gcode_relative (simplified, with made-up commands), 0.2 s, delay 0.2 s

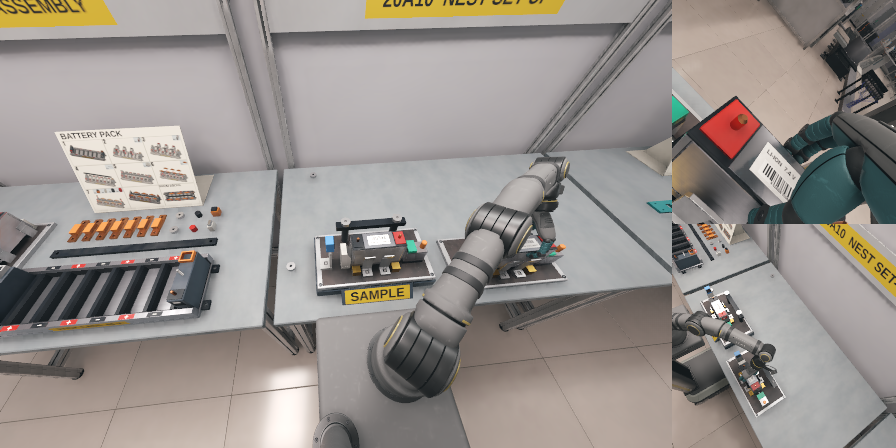R 306 -437 134, 1 2 -100, -100 0 -1, 46, tips 12 11 105, 17 69 105, 3 70 105. Base. Head -6 53. Camera 15 149 691, 60 -6 -80, -10 -100 0

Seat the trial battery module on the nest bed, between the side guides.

G91 G1 X0.0 Y0.0 Z0.0 A0.4 B-0.1 C0.0 S31.1
